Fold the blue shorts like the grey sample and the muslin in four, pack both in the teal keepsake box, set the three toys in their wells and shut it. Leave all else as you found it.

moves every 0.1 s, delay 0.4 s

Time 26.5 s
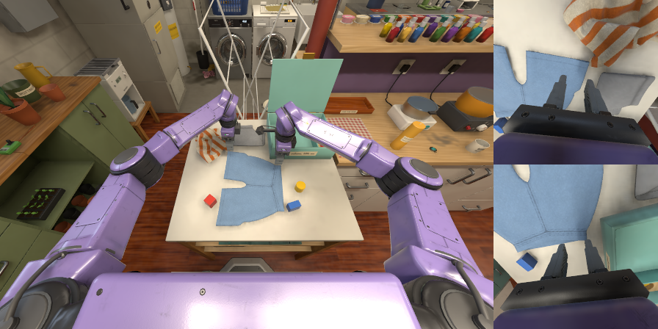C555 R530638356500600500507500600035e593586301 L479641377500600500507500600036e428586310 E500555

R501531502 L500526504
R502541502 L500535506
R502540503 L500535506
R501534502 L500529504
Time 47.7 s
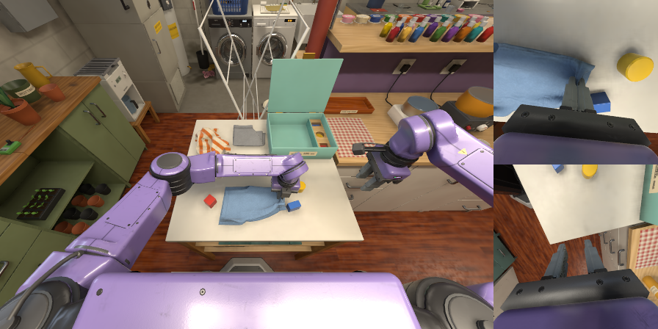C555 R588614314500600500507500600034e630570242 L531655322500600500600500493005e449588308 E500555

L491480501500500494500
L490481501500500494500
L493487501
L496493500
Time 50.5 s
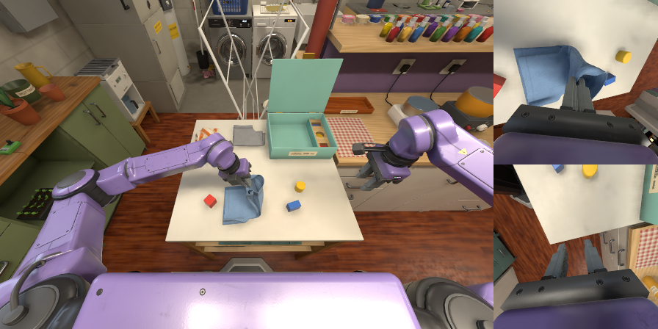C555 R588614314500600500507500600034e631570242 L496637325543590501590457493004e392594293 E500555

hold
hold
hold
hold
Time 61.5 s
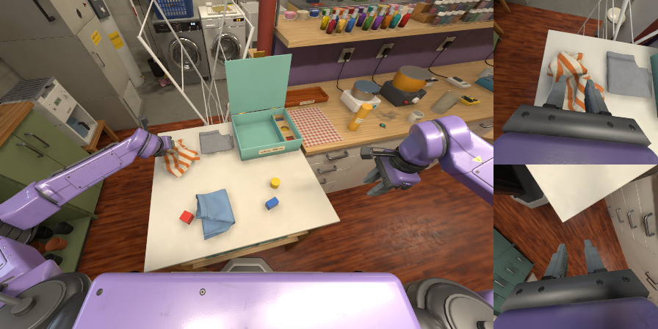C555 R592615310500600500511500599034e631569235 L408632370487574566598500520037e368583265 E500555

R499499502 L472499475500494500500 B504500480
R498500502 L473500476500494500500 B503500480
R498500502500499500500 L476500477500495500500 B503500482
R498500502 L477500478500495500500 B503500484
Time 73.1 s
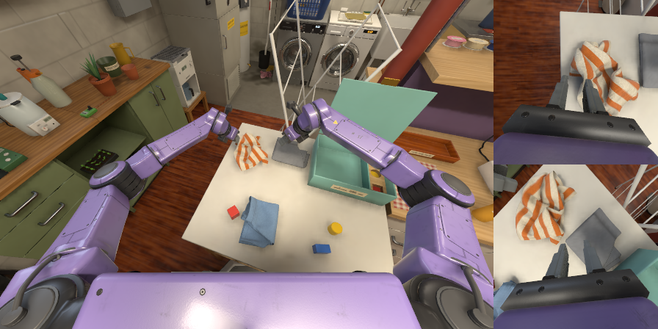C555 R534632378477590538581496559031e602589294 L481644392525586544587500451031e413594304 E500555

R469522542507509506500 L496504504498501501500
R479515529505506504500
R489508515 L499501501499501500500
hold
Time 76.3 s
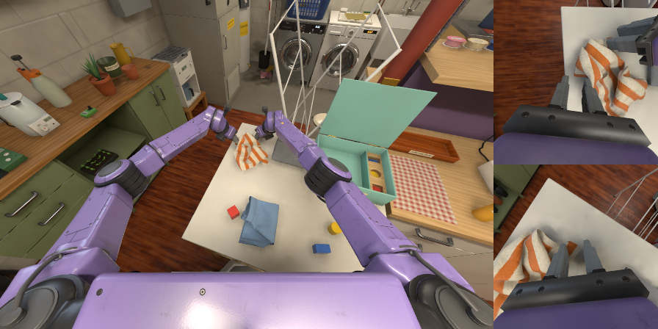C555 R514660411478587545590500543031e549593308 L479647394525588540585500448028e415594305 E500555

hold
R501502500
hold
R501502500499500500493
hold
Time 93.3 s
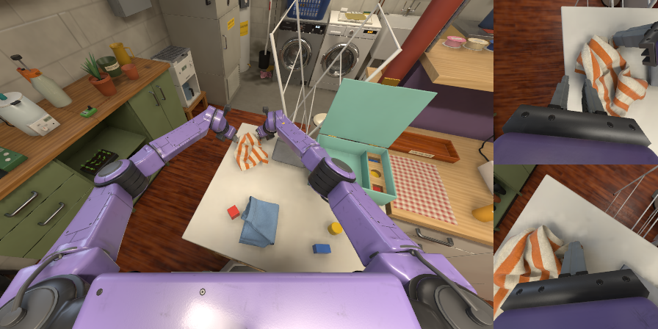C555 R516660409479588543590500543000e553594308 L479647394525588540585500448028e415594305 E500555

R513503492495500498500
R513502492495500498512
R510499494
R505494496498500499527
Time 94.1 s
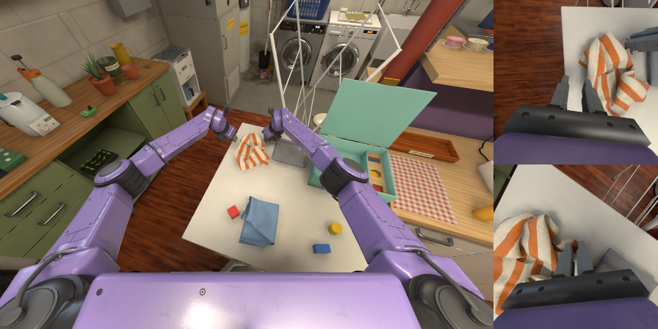C555 R524660404483593534590500544027e562594308 L479647394525588540585500448028e415594305 E500555

hold
R500499500
hold
hold
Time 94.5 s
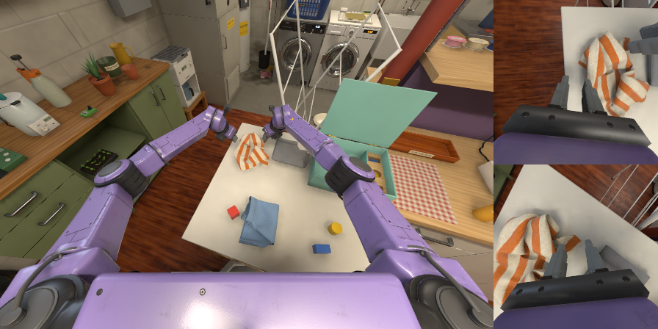C555 R524655403484593533590500543036e565593308 L479647394525588540585500448028e415594305 E500555

R497500503501504500500
R495500507502508501497
R493501509503511501500
R494501508503512501500
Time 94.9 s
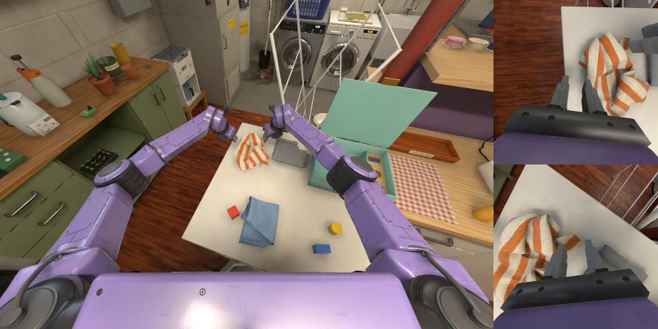C555 R524655403484593533590500543036e565593308 L479647394525588540585500448028e415594305 E500555

R496502506503512501500
R498502505503511501500
R499503503
R499504501501504500500
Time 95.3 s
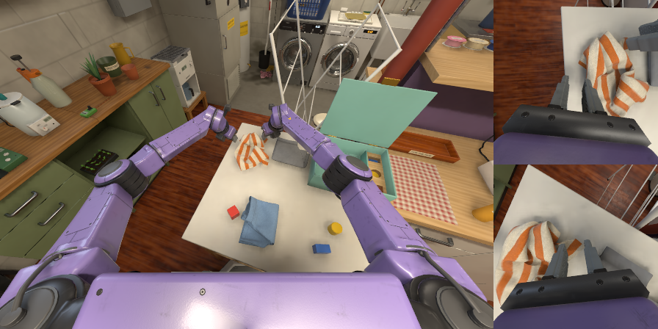C555 R523655405486592537594500535033e562592308 L479647394525588540585500448028e415594305 E500555

R500506500
R500508500
R500510500
R500510500
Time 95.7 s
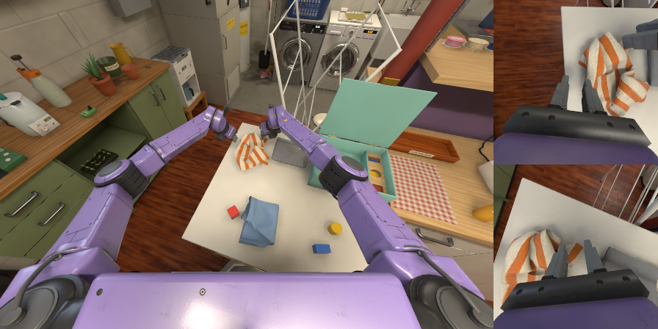C555 R522656407489591541597500524033e559593308 L479647394525588540585500448028e415594305 E500555

R500508500
hold
hold
hold
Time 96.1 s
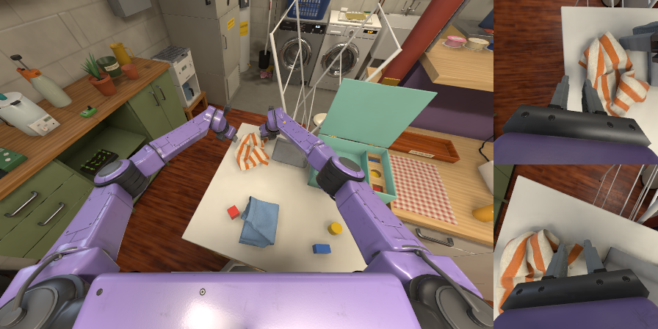C555 R522660407490591541597500523033e557594308 L479647394525588540585500448028e415594305 E500555

hold
R500502499500500500494
hold
hold
hold
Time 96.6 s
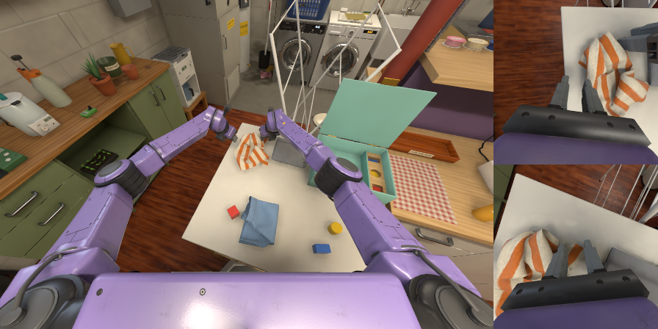C555 R522660407490591541597500523033e557594308 L479647394525588540585500448028e415594305 E500555

hold
R500502500499500500495
R499502500
hold
hold
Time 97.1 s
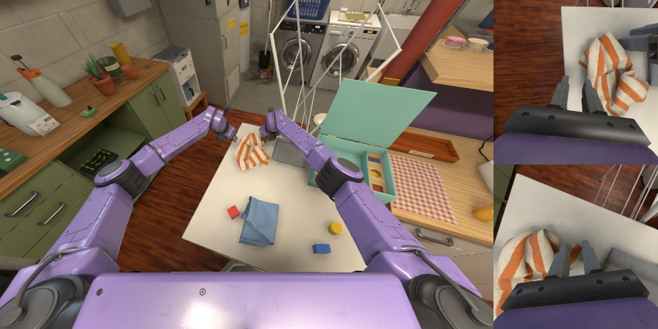C555 R522660407490591541597500523027e557594308 L479647394525588540585500448028e415594305 E500555

hold
R500502499500500500494
hold
R500502499
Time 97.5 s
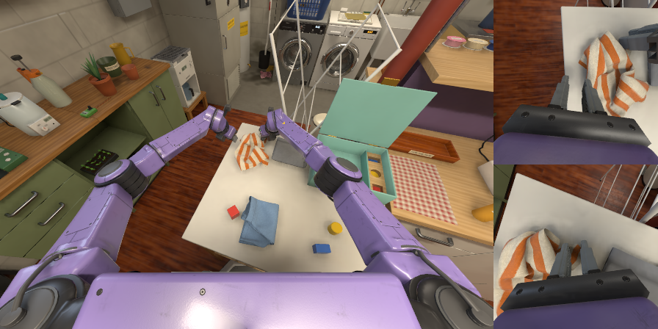C555 R522660407490591541597500524022e556594308 L479647394525588540585500448028e415594305 E500555

hold
hold
R499502500500500500495
hold
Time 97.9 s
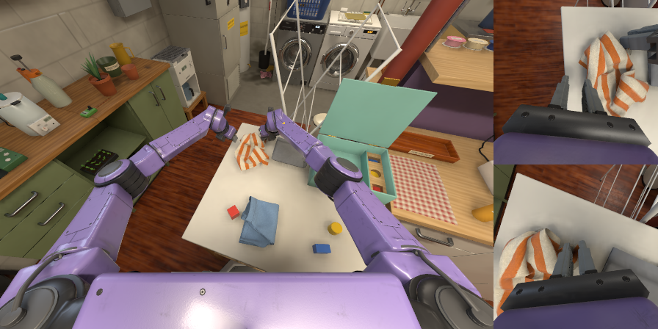C555 R521660407490591541597500524016e557594308 L479647394525588540585500448028e415594305 E500555

hold
hold
R500502499500500500497
hold
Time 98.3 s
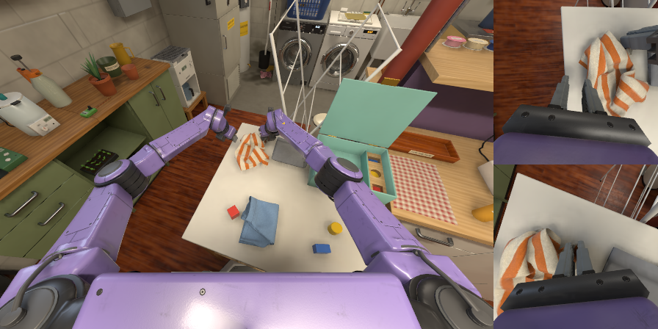C555 R521660407490591541597500524011e557594308 L479647394525588540585500448028e415594305 E500555

R500502499
hold
hold
hold
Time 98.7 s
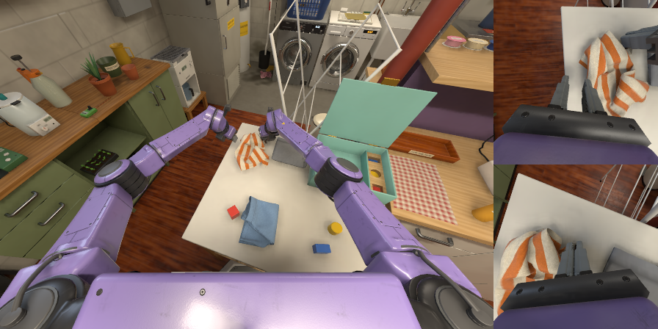C555 R521660407490590541597500524006e557594308 L479647394525588540585500448028e415594305 E500555

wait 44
R500502500499500500495
hold
hold
hold
hold
hold
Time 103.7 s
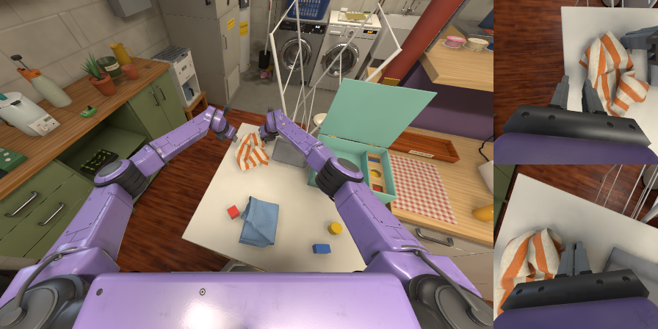C555 R521660407490591541597500524002e557594308 L479647394525588540585500448028e415594305 E500555

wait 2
R503496498
R507491496e518503499
R510486495
R511483494
R511481494
R511482493
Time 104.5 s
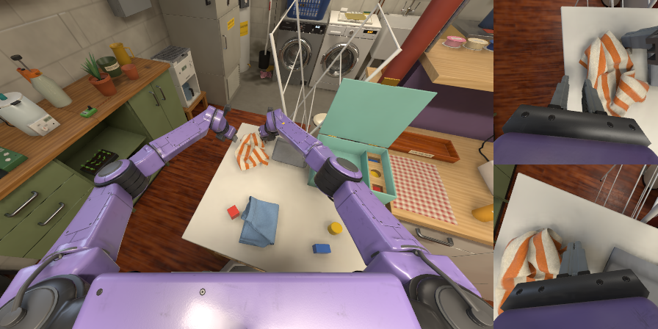C555 R521659407490591541597500524002e559594308 L479647394525588540585500448028e415594305 E500555

R511482493
R510482493501500500500
R510482492
R510482491502500500500
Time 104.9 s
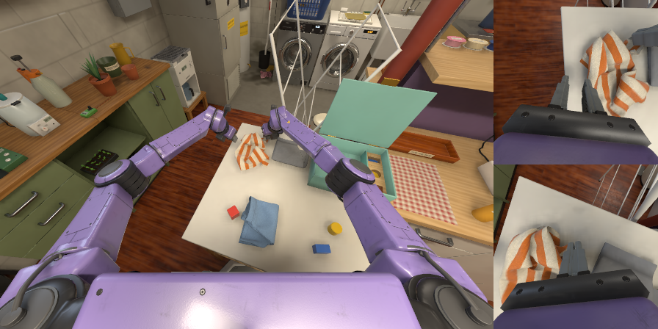C555 R524655405490591541597501523002e566595307 L479647394525588540585500448028e415594305 E500555

R511482491
R511481490502500500500
R510481490
R510481489502500501500
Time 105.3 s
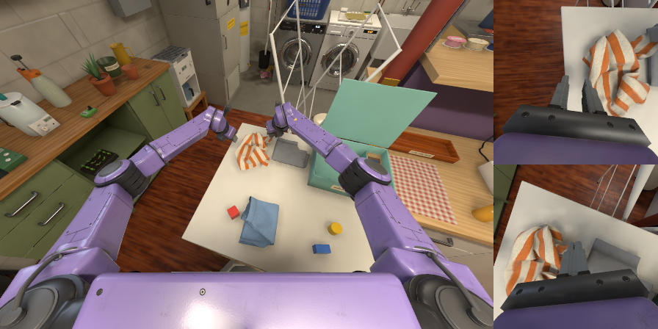C555 R528649403490590542597500524002e574593306 L479647394525588540585500448028e415594305 E500555

R510481489
R510482489
R507487492501500500500
hold
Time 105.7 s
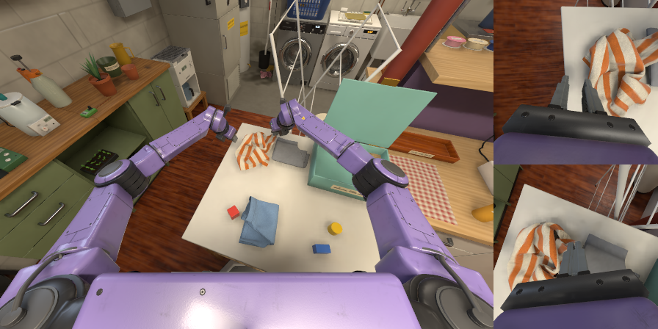C555 R532641399490589544597500523002e584591304 L479647394525588540585500448028e415594305 E500555

hold
hold
R500500500
hold
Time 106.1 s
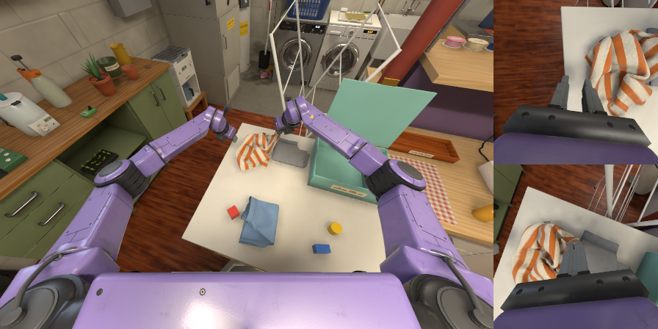C555 R535636396489588546597500523002e589590302 L479647394525588540585500448028e415594305 E500555

hold
R498500500 L499500500 B500500499
R497500500 L497500500500499500500 B500500497
R496500500500499500500 L495500499 B501500494
R495500500 L494500498 B501500491
R493500501500498500500 L493500497500499500500 B501500488
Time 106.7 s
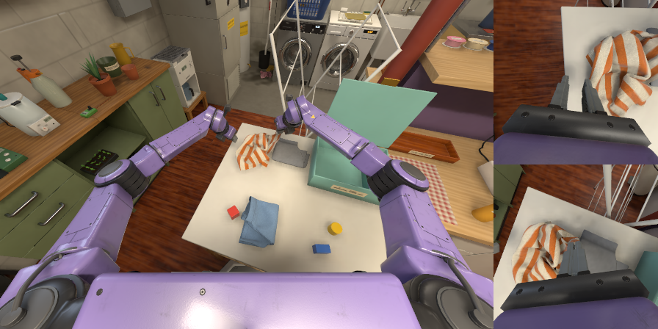C555 R535636396489588546597500523002e589590302 L479647394525588540585500448028e415594305 E500555

R489500501 L490500497500498500500 B501500485
R485499501500498500500 L486499496500497500500 B502500483
R482499501500497500500 L482500496500497500500 B502500481
R478500502500496500500e485504505 L478500495500497500500 B502500480
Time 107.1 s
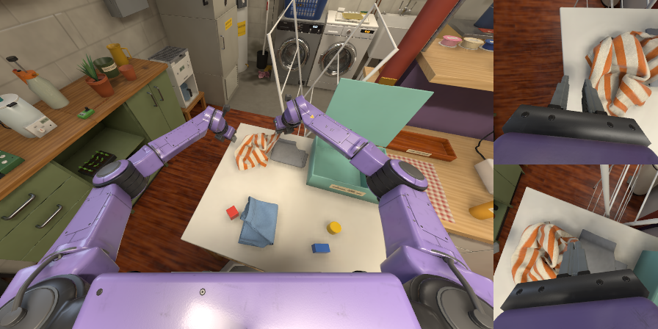C555 R534636396489588545597500524002e589590302 L478647394524588540586500449028e414594305 E500555

R474500502500496500500 L475500494500496500500 B502500479
R472500501500496500500 L472500493500495500500 B502500478
R470500501500495500500 L471500492500495500500 B502500476
R469500501500495500500 L470500491500495500500 B502500476
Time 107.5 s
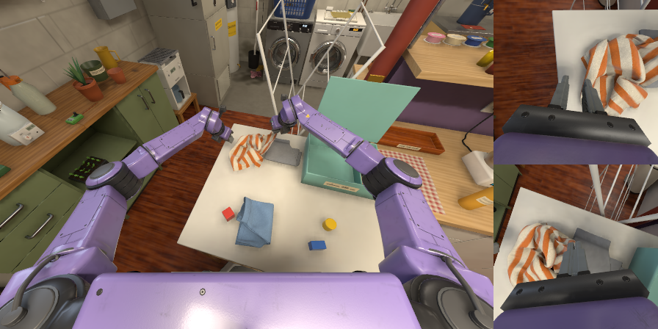C555 R529636396487588545596500527002e585590303 L473647392523588541587500451028e409594303 E500555

R467499501500494500500 L469500490500495500500e477502486 B502500476
R465499500500494500500 L467500490499494500500e477501485 B502500477
R465499500501494500500 L467500489499494500500e477500484 B502500478
R465500499501495500500 L468500489500495500500e478499484 B502500479
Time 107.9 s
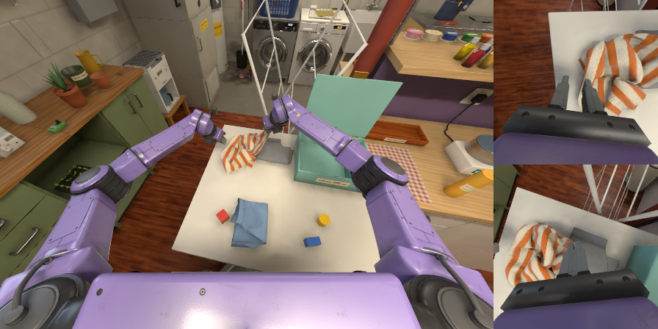C555 R519636397485589544595500532002e578590306 L463647390521588542590500456028e401594300 E500555

R467500499501495500500 L469500489500495500500e479499484 B502500480
R469500499500495500500 L471500489500495500500 B502500482
R471500498500495500500 L473500489500495500500 B502500485
R473499498500496500500 L475500490500495500500 B502500487
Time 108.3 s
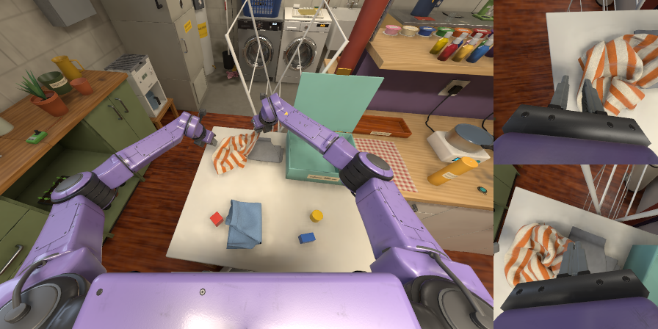C555 R509636397482589543592500538002e571589308 L454647387518588543592499462028e395594295 E500555

R475499498500496500500 L477500491500496500500 B501500489
R479499498500497500500 L481500492499497500500 B500500492
R483500498500497500500 L484500493499497500500 B500500495
R486499499 L487500494
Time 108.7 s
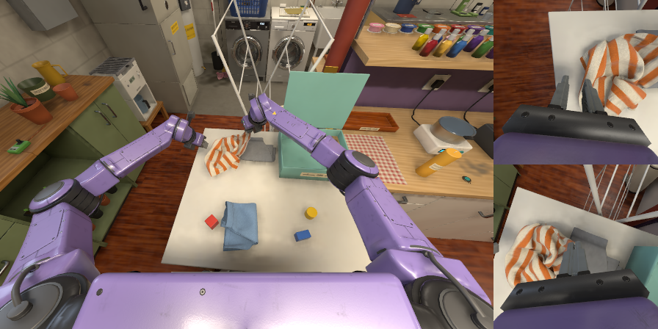C555 R496636396479588542590500544002e561588309 L442647383516588545595500468028e386593289 E500555

R489500500500498500500 L490500495500498500500
R491500500 L492500497
R494500499 L494500498
hold
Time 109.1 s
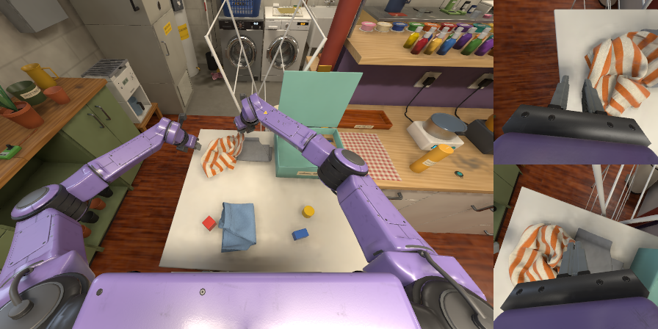C555 R490636396478588541588500547002e557588310 L436647381514588545596499472028e383592285 E500555

hold
R500500500
hold
hold
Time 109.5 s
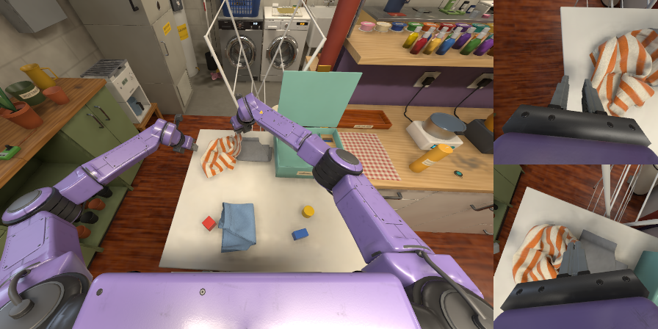C555 R486635396477589541587500549002e554587310 L433647379513588545596499473028e381592283 E500555

hold
L508500512497501499496
L516501524494502499493
L522502532491503499500
L522502532490504499495
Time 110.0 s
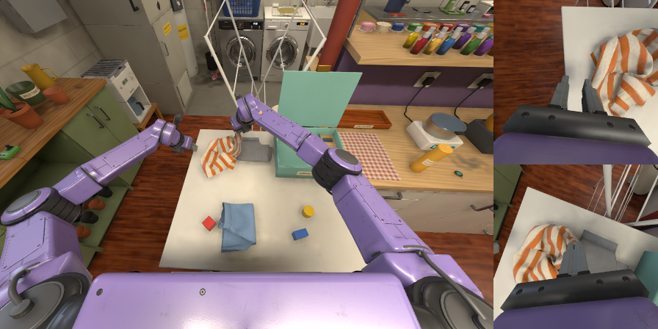C555 R486636396477589541587500549002e553587309 L433647379513588545596499473028e381592283 E500555

L520502529490504499500
L518502525491503499497
L517503520491503499500
L515503516491503498497
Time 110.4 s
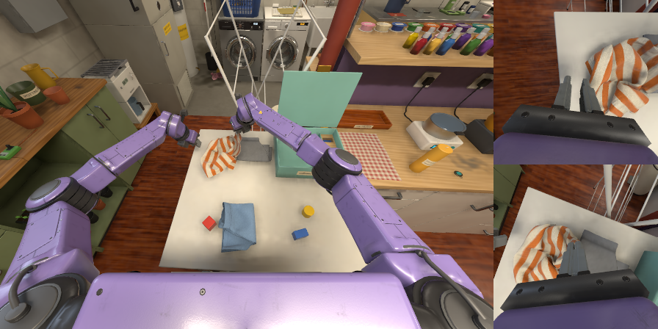C555 R486636396477589541587500549002e553587309 L439648388516592536595495471016e392591293 E500555

L513504512491503498500
L512505507491503499500
L510509503
L509514500497501500500
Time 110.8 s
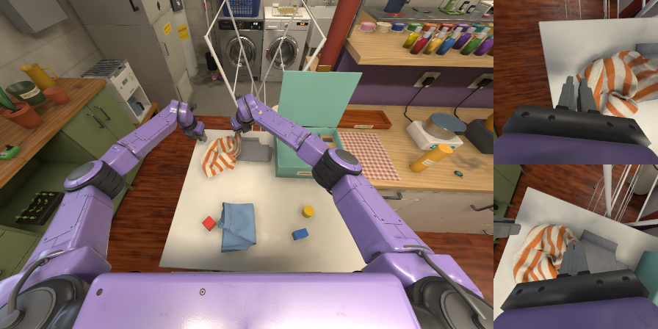C555 R486635396477588541587500549002e553587310 L445649396519595525594490467009e407589303 E500555

L507519499
L505521499
L504519500
L503515500
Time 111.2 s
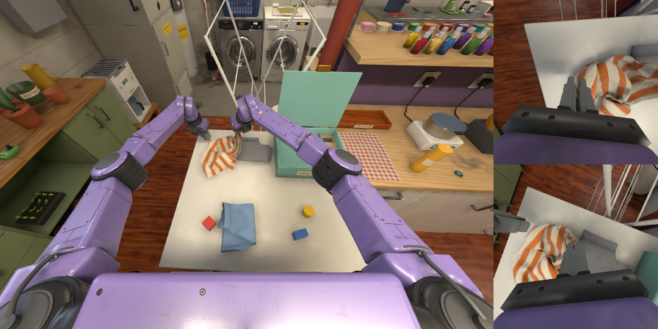C555 R486636396477589541587500549002e553587309 L448651398520597516593486466009e417588307 E500555

L503511500
L502508500
L501507500
L500505500500500500497
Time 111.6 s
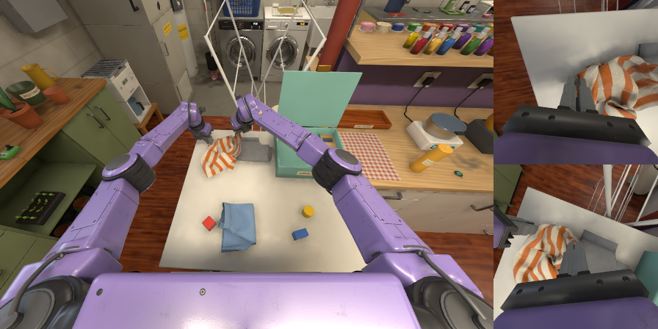C555 R486636396477589541587500549002e553587309 L450658398520597516593486466009e421590308 E500555

hold
L500503500
L500502500500500500507
hold
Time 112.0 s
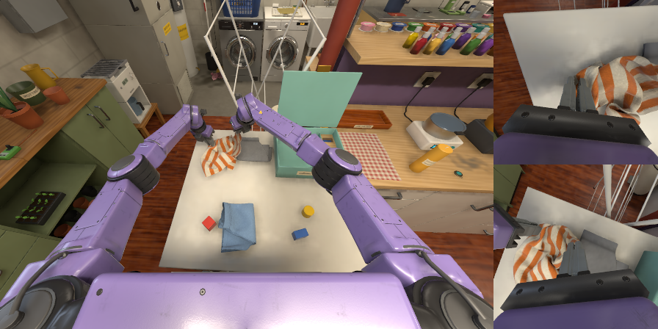C555 R486635396477588541587500549002e553587310 L451660398520597516593486466007e424591308 E500555

hold
hold
hold
hold
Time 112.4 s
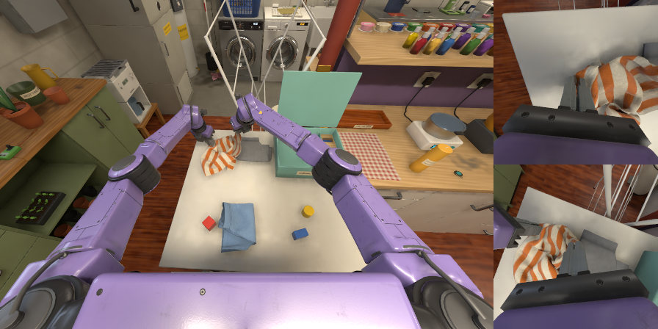C555 R486635396477588541587500549002e553587310 L451660398520597516593486466008e424591308 E500555

L500502500498500496500
L499502500497500491503
L499502500496500488500
L499502499497500490500e528494505
L500503498497500493500
L500503497498500496500e506499501
hold
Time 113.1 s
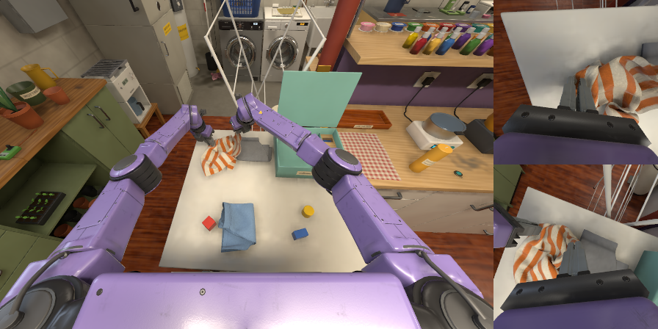C555 R486635396477588541587500549002e553587310 L451660398526595514592480466011e427591309 E500555

hold
hold
hold
hold
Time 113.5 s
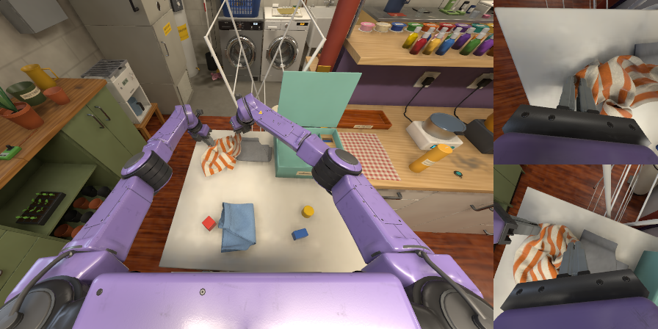C555 R486636396477588541587500549002e553587310 L451660398533594512590472467011e432589309 E500555

hold
R504497499
R508494498
R511492498501500500500
R512491498501500501500
R511491498
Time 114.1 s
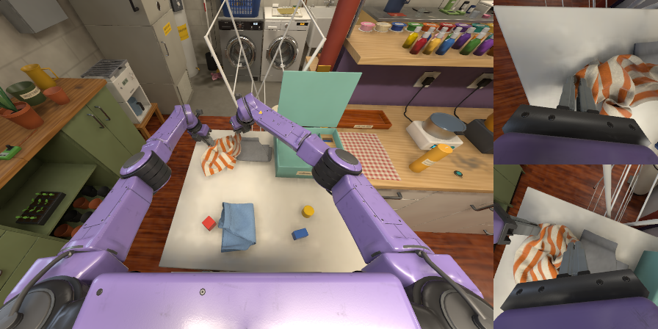C555 R486635396477588541587500549002e553587310 L450660397534593512590472466011e432589309 E500555

R511490497
R511491497501499500500
R512491497
R512491498501500501500
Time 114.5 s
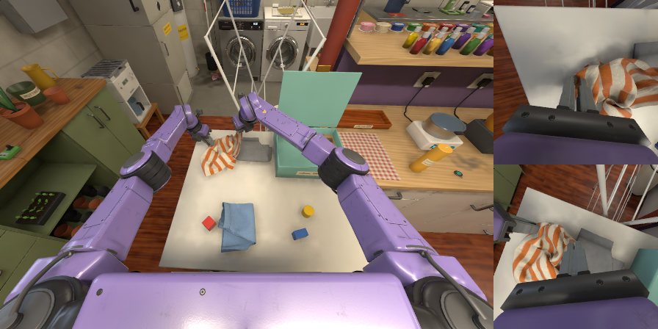C555 R489633395477588542587500549002e558587310 L450660397534593512590472466011e432589309 E500555

R512491498501500501500
R511491498
R510491498
R507493499
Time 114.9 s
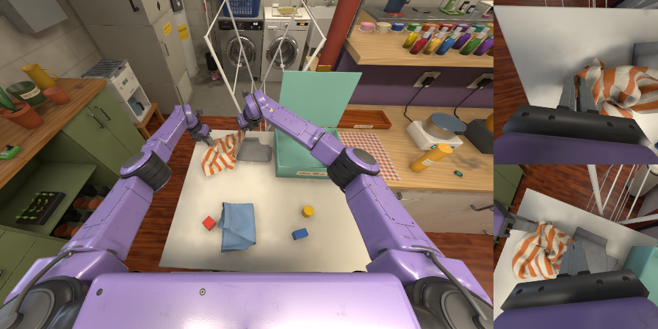C555 R494629394476587542587500549002e565586310 L451660397534593512590472466011e432589309 E500555

hold
R501500500500500500500
hold
hold
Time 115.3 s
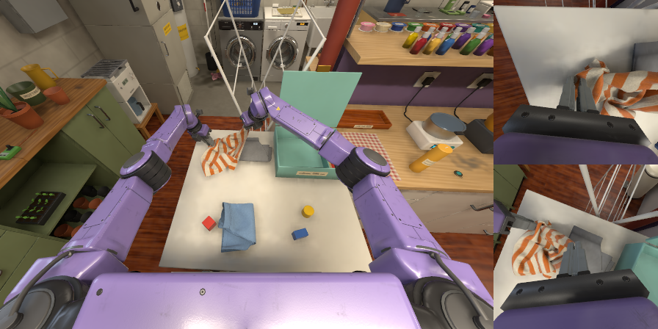C555 R498626393475587543587500550002e570586309 L450660397534593512590472466011e432589309 E500555

hold
hold
hold
hold
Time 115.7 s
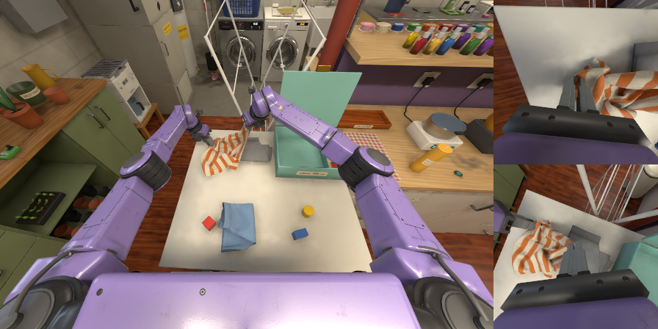C555 R498626393475587543587500550002e570586309 L450660397534593512590472466011e432589309 E500555

R500500502
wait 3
R504498500
R508495500501500500500
R512492500501500501500
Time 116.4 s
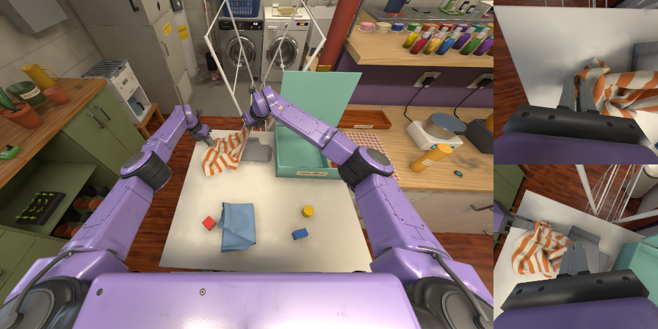C555 R498626393475587543587500550002e570586309 L450660397534593512590472466011e432589309 E500555

R513492499501500501500
R513492499
R512492500501500500500
R512491500
R512492500501500500500
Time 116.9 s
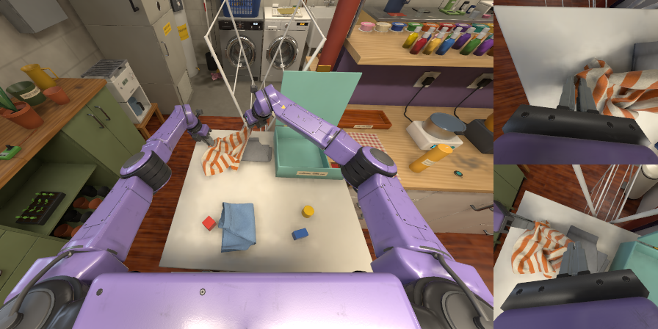C555 R501624393475586544587500550002e572585309 L451660397534593512590472466011e432589309 E500555

R513492500501500501500
R512493500
R509495500
hold
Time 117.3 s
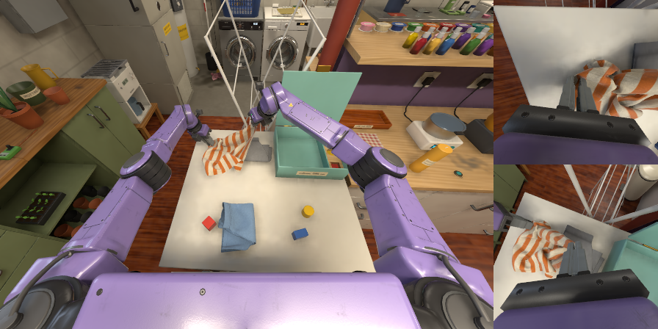C555 R505621393475586545587500549002e577584308 L450660397534593512590472466011e432589309 E500555

hold
hold
hold
hold
